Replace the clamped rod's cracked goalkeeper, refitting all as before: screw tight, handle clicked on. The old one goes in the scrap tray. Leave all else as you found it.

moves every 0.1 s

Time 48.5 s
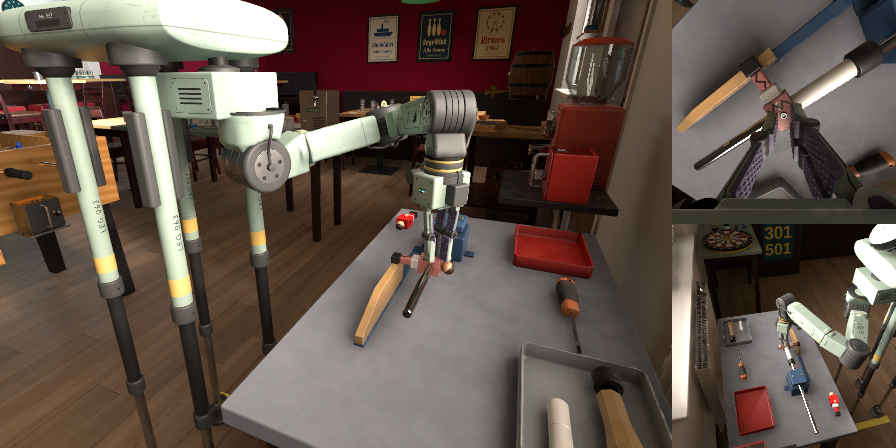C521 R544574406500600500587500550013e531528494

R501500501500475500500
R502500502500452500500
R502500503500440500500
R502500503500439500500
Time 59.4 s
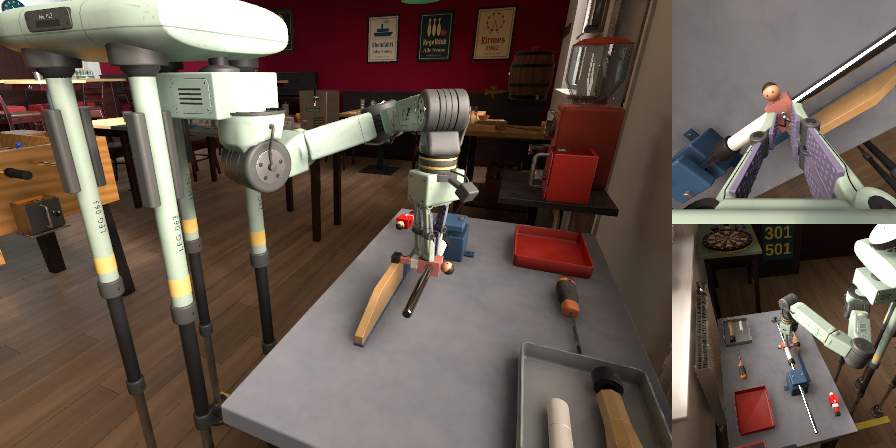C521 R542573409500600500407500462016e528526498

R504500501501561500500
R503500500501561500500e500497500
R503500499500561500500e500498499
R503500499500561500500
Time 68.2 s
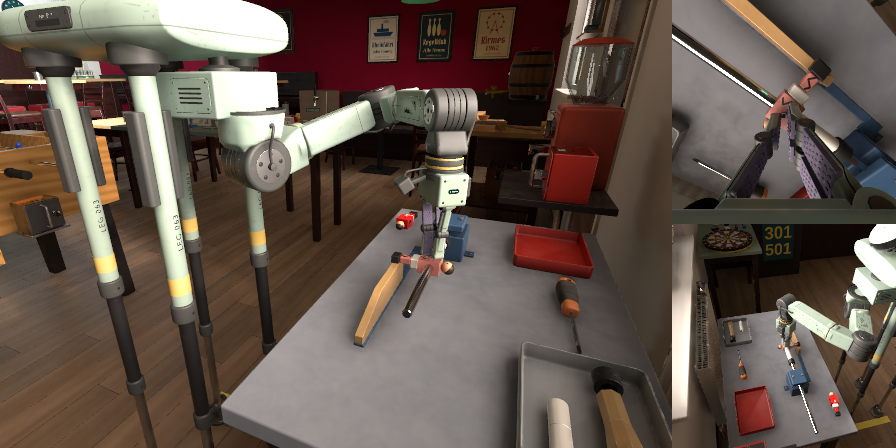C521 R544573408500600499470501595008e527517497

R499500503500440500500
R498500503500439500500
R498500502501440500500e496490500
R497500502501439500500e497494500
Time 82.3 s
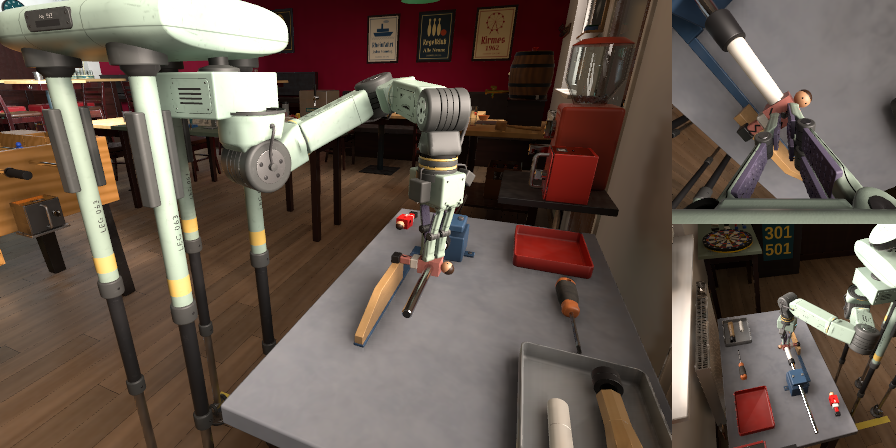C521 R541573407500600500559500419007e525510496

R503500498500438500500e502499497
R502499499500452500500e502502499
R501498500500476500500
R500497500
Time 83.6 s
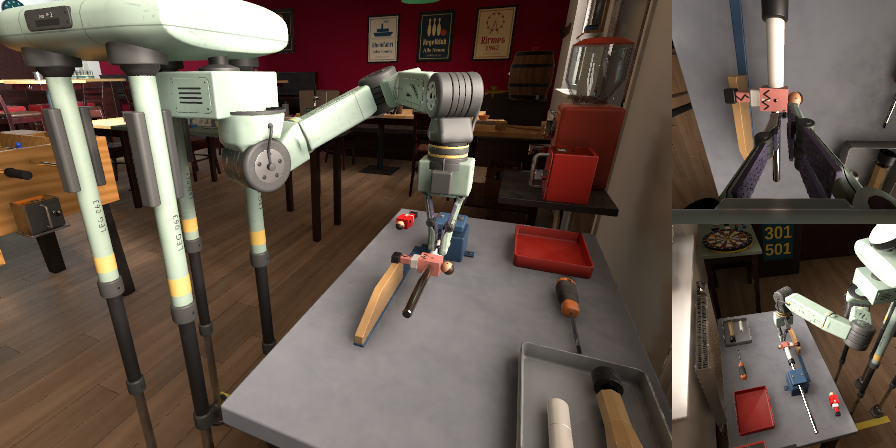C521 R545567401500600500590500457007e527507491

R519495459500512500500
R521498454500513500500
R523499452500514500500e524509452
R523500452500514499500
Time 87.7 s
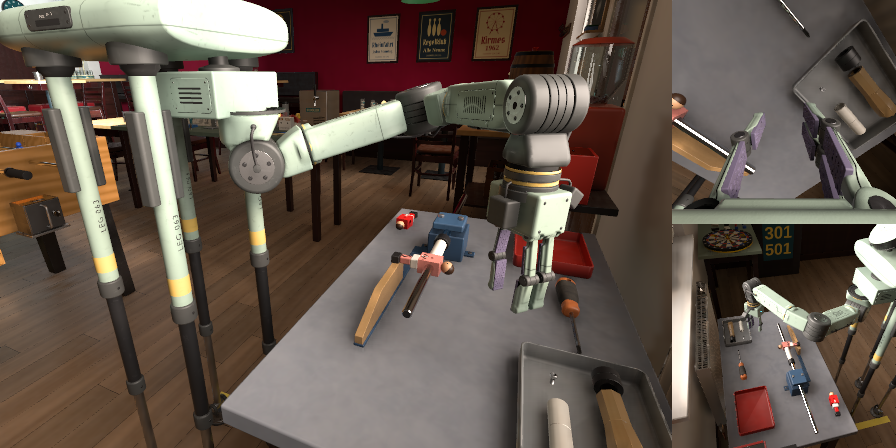C521 R558568367500600499528499404047e543515454

R470499552501524501500
R470500552501524501500
R470500552501524501500
R470501551501523501500
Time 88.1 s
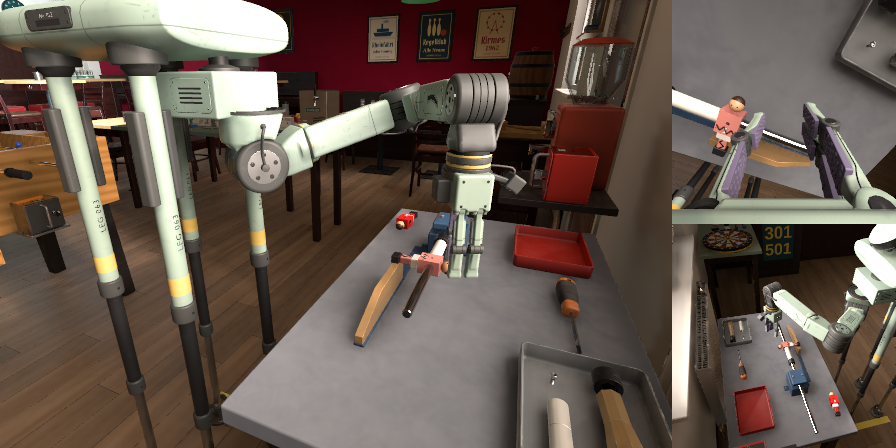C521 R546568389501600499494499400047e538516476

R470501551501523501500e480514549
R471500549501522501500e478516547
R473500545501521501500e476513543
R479500535501516501500e477503533
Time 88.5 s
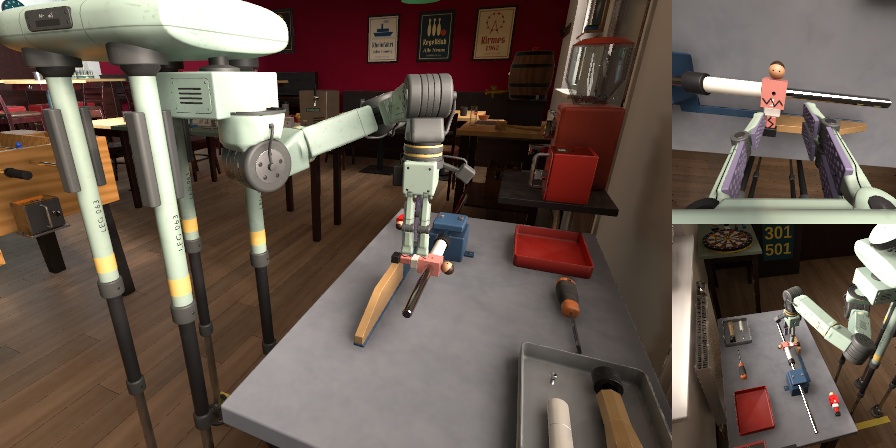C521 R534568409501600499463500407047e529521496

R486501524501511501500e479491523
R493501511501506501500e488490511
hold
R500500500
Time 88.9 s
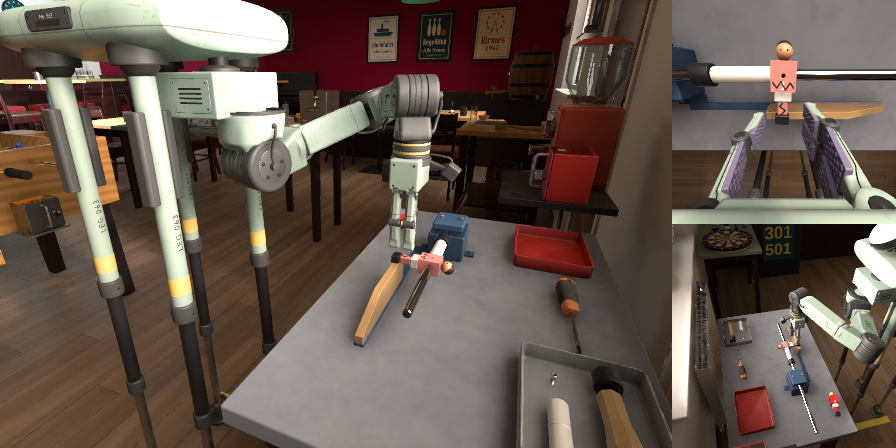C521 R531568413500600500457500410047e523519502

hold
R500501500
R500505500
R500510499
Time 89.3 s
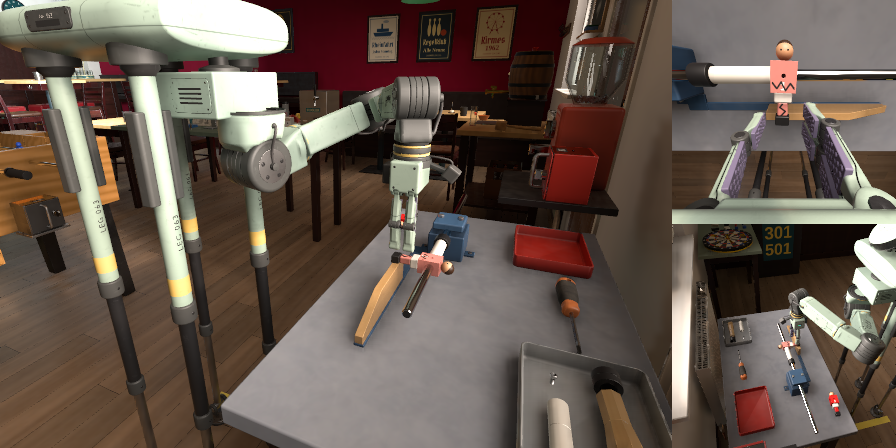C521 R531569413500600500457500410047e523519502

R501516499
R501520499
R500518499
R499513499499500500460
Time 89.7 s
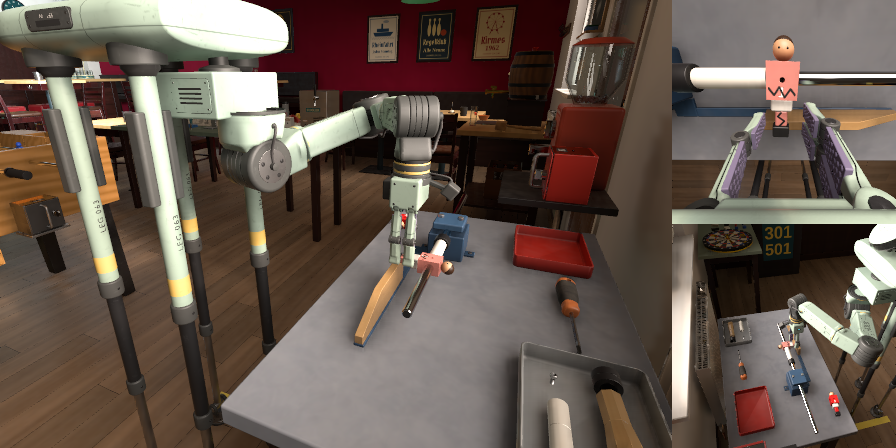C521 R531577412500600500457500410047e524522502

R500508500499500500460
R500505500500500500460
R500502500500500500460
hold
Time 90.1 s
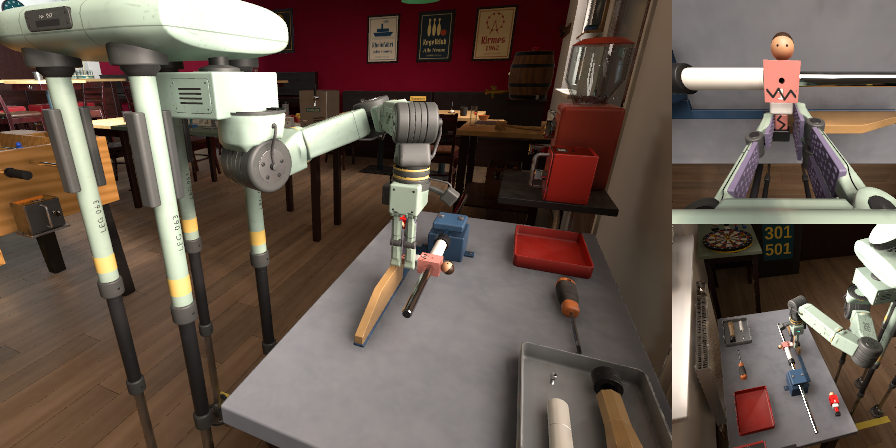C521 R531578413500600500457500410021e524523502

hold
hold
R497500492
R492500483
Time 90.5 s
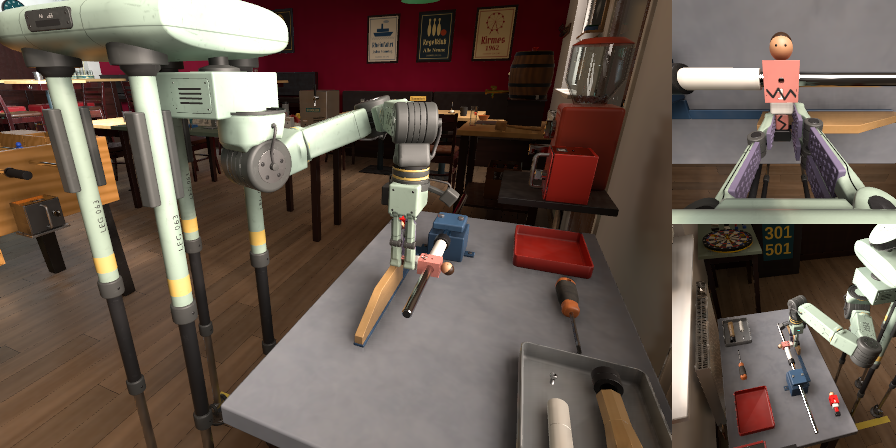C521 R530578410500600500457499410020e525523502

R487500472
R483500464
R481499459
R480499458
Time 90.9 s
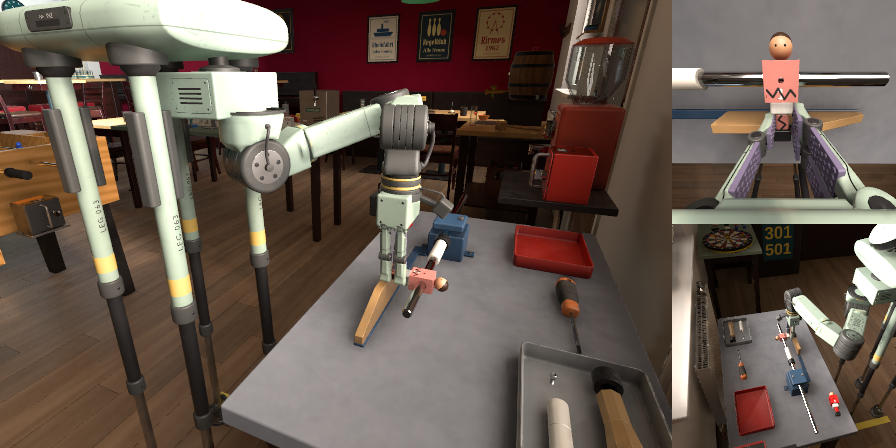C521 R523578395500600500457500410019e534519487

R481500458e521495453
R481500459
R481499458
R481499458
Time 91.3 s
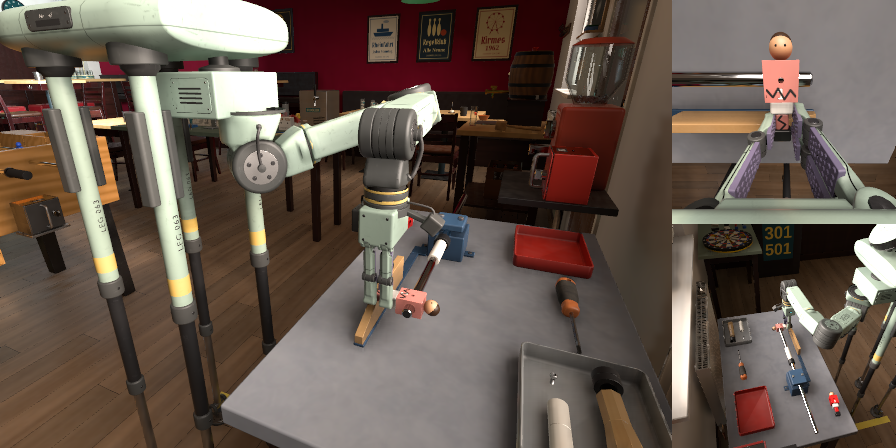C521 R515578378500600500457500410019e541516466

R481499459
R483497463
R488487474
R494477486499501500500
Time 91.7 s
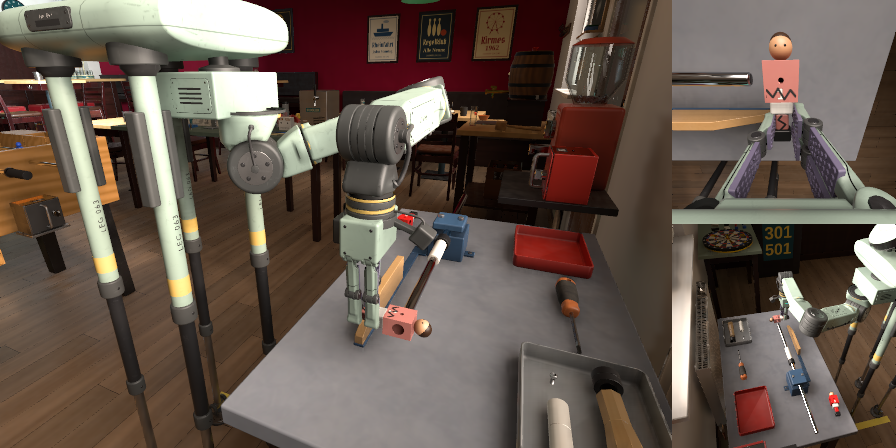C521 R509575364500600500457500410019e543512448

R506473501499504500500
R518477513500508500500
R531485526500512500500e499510534
R541492533500516500500
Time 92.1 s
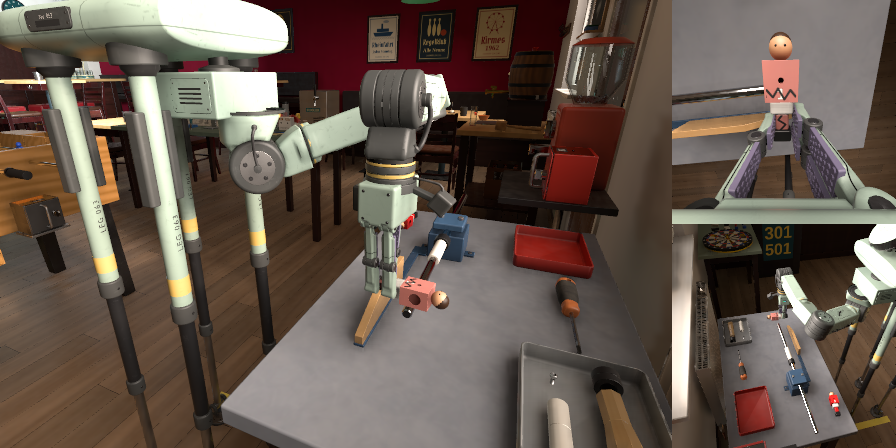C521 R518566371500600499445499417019e542512456

R545497536501517500500
R545499537501517500500
R545501537501518499500
R545501536500518499500e488507537
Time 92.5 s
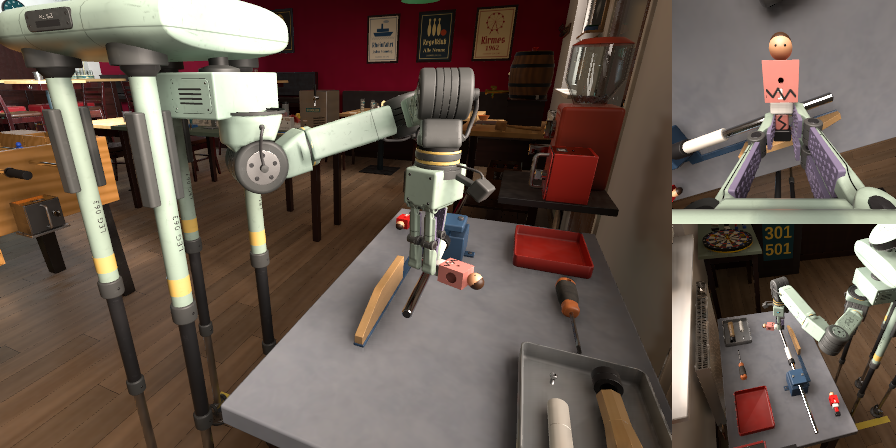C521 R537566386499600499425499434019e540520474

R545500536500517499500e485498534
R545500537500517499500e486501530
R544500536501518500500e487499525
R545501537501518500500e486495522
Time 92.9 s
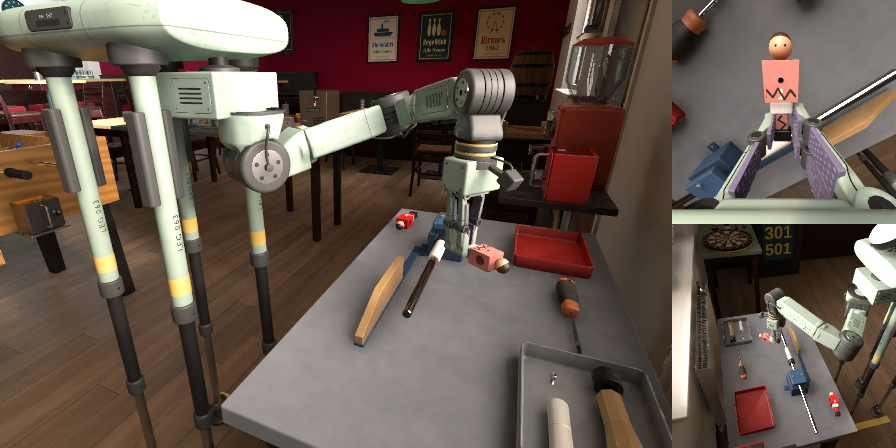C521 R556566402499600500411499455019e534520487

R545500537500518499500e489498517
R544500536500518499500
R544500535500518499500
R544500535500518499500e494493506
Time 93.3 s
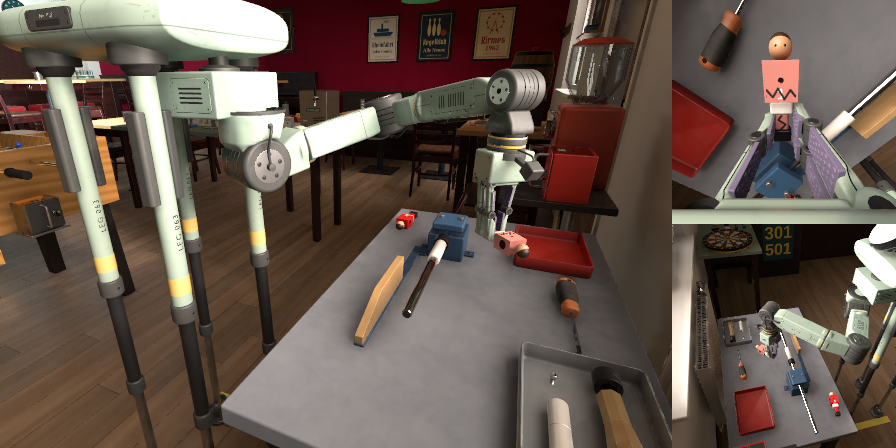C521 R575566417499600499402499479019e530521494

R545500536501518499500e495492504
R544499536501517499500e499499501
R545500536500517499500
R546500536500518499500
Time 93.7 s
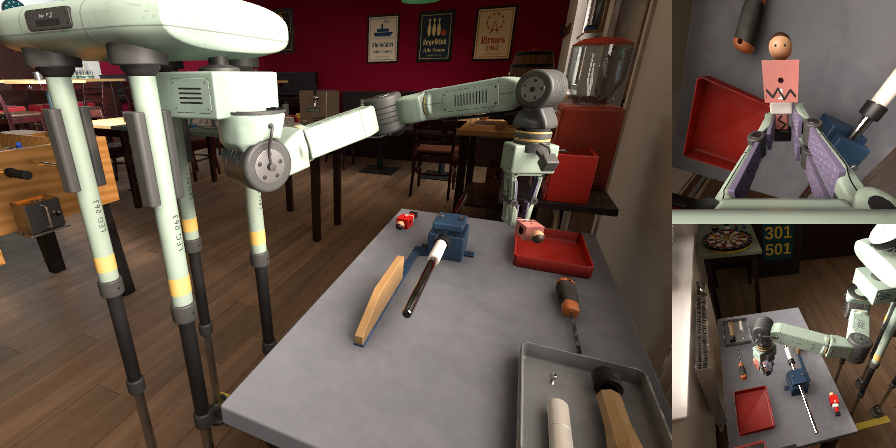C521 R594566433499600500400499504019e530521494

R545500535500518499500
R545501535500518499500
R544506534501518499500
R543513533501517499500
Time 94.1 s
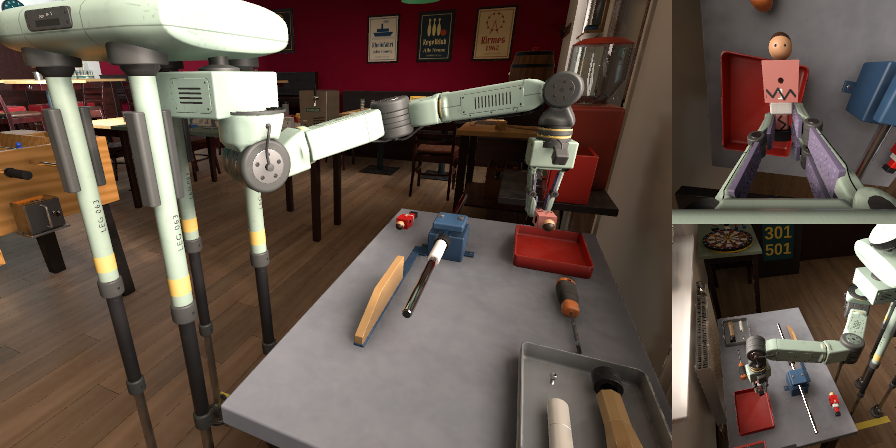C521 R613568448499600500405499530019e533523489

R535526526501514499500
R526539520500510499500
R516544511500506499500
R507541504500503499500
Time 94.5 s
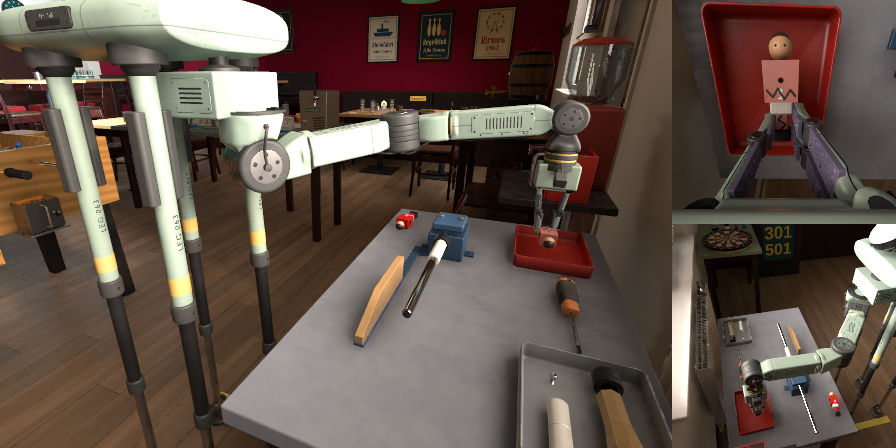C521 R622584456499600500409499542019e537530484

R502529499
R500519498
R500508499
R500503499500500500523
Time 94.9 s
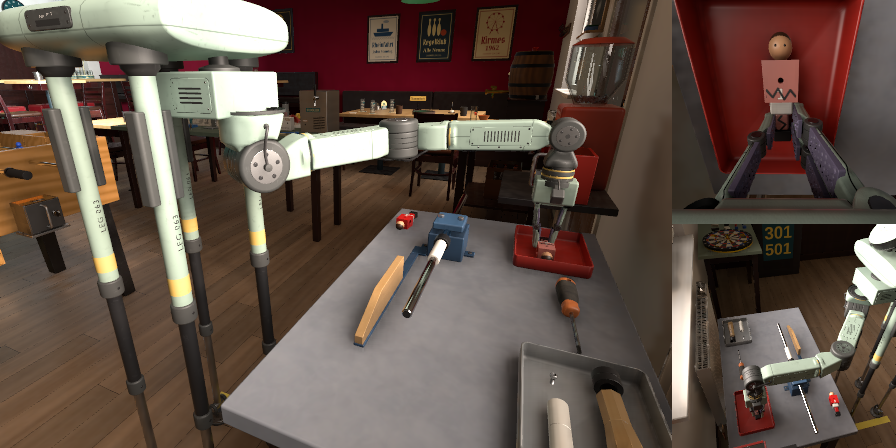C521 R623590456500600500409500542019e537534485

hold
hold
hold
hold
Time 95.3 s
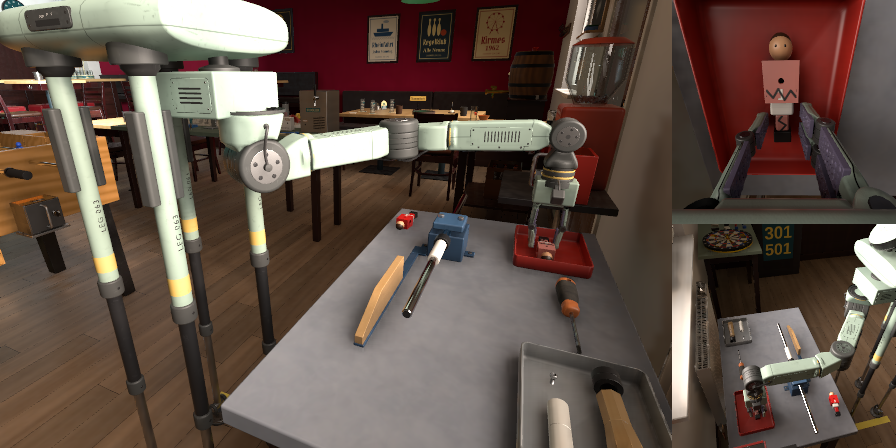C521 R623591456499600500409499542043e538534485

hold
hold
hold
R500491501
R499481501
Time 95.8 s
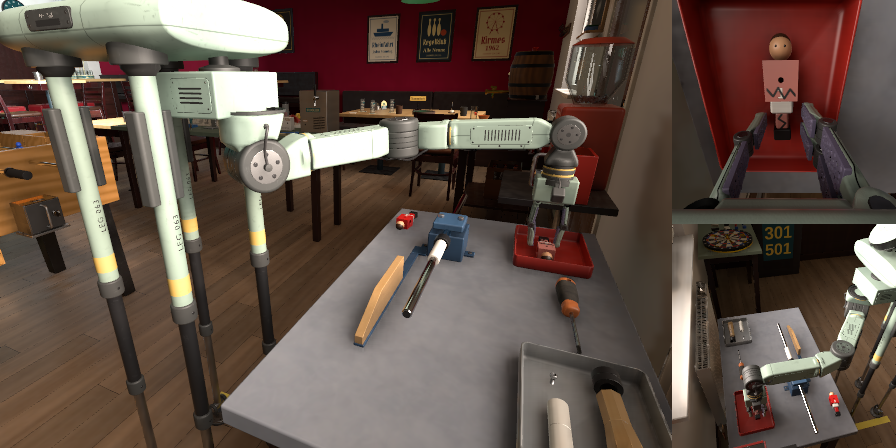C521 R623588456499600500409499542043e538534485

R495467504
R488460508500501500504
R476463517
R466473525500502500500
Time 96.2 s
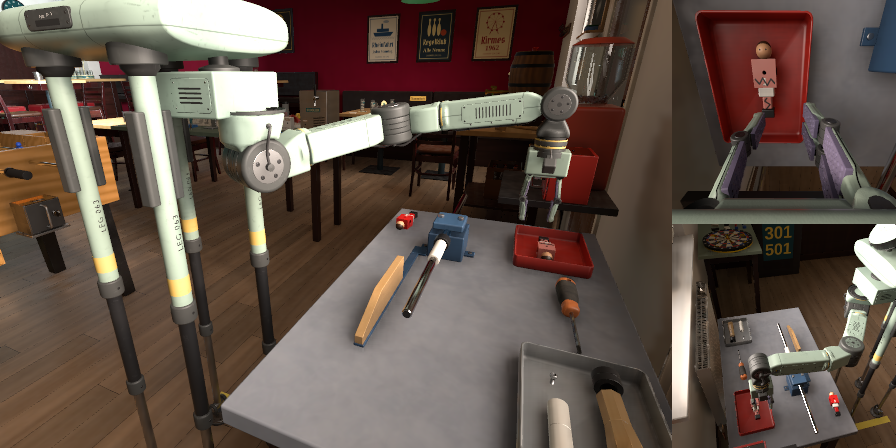C521 R615573461500600500410500543047e533526490

R458485532500503500500
R455495534500503501500
R454500534500502501500
R453501534499502501500
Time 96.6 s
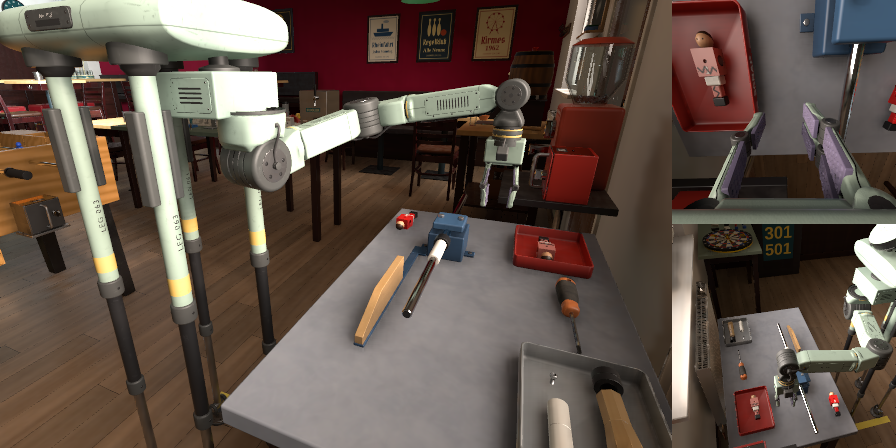C521 R597570475501600501412500547047e517524510

R452501535499503501500
R453501536500503501500e453498531
R453500535500503501500e451491526
R453501534500503502500e449493523
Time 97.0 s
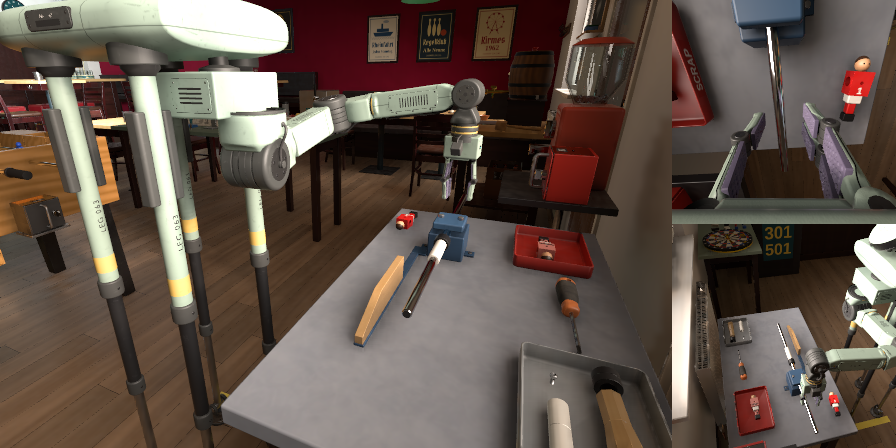C521 R576570490501600501414500550047e496523523

R453502534499503502500
R454503534499503501500
R458510532
R463517528500502501500
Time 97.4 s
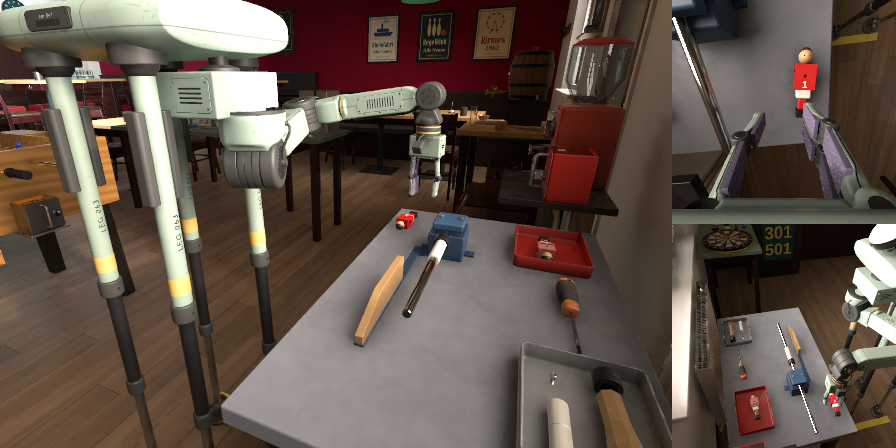C521 R558573504500600500415500553047e475525531

R476521518
R489519508
R497512502
hold
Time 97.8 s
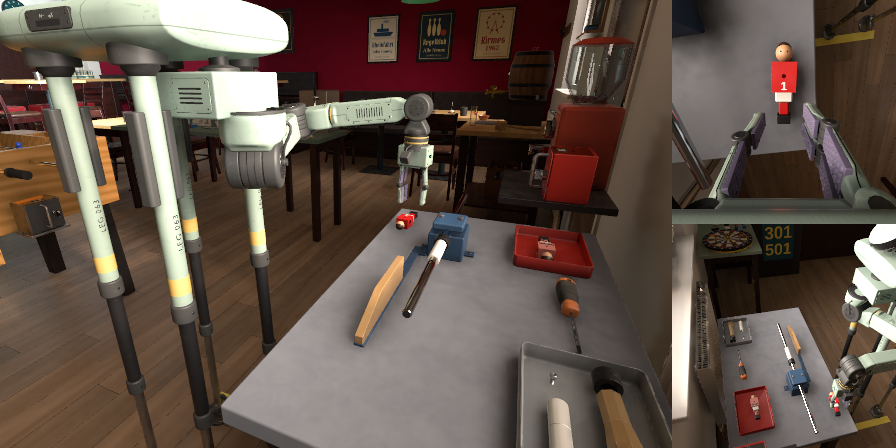C521 R553579507500600500416500554047e467529533

R500500500
hold
R500501500
R499505501
R499510501
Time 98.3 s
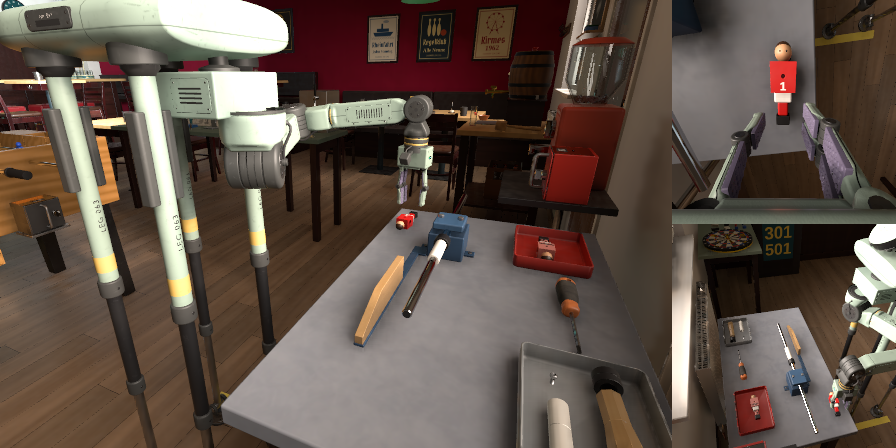C521 R553581507499600500416500554047e467529533

R499517500
R499522500500501499500
R499520501
R500514500500500500460
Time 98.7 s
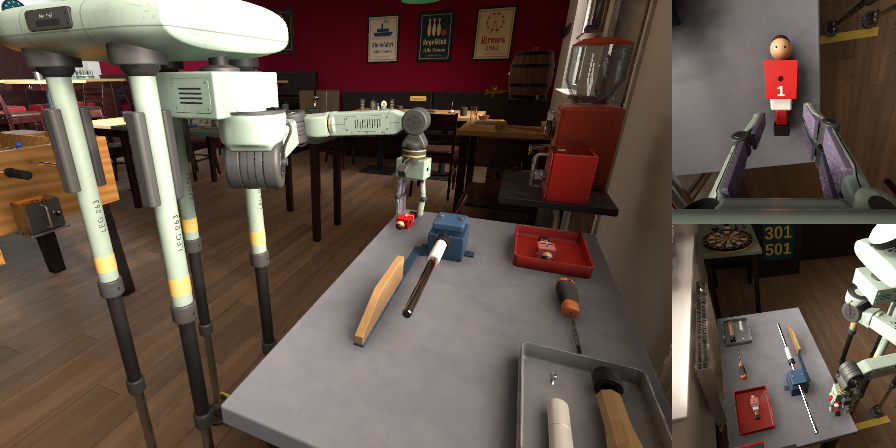C521 R553589508500600500416500555047e466533534

R500509500500500500460
R500505500500500500460
R499502500500500500460
R500500500500500500464
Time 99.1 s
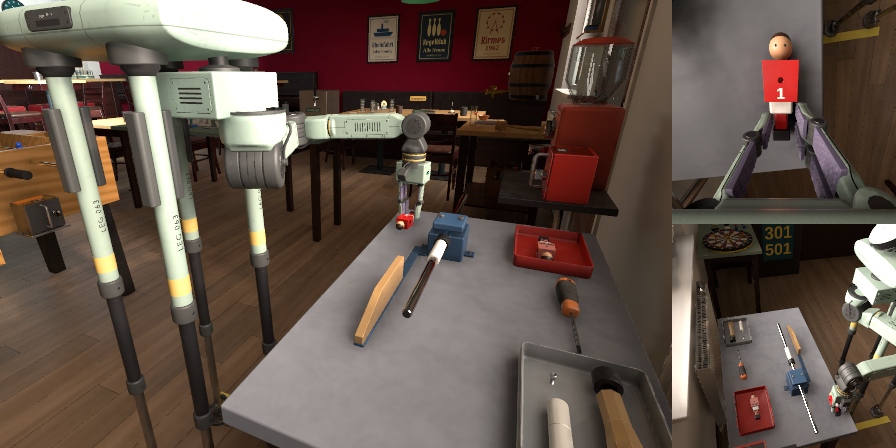C521 R553591507500600500416500555024e466535534

hold
hold
hold
hold
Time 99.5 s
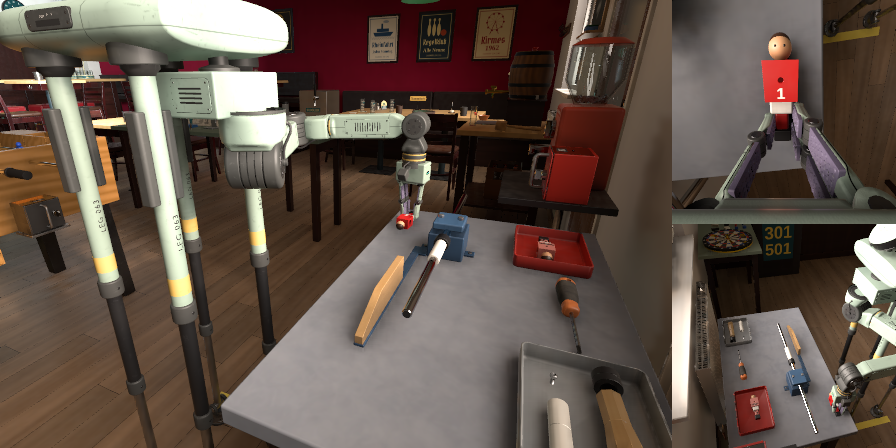C521 R553591508500600500416500555020e466535534

R500491500
R499481499500499500500
R498466496500498500500
R498456492500497500500
